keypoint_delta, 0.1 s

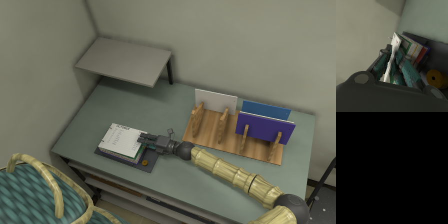R -245 1129 670, -92 10 38, 10 99 -4, 12. Base. Camera 1213, -9 80 59, 99 11 0

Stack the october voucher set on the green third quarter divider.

R516481494501532500506522498
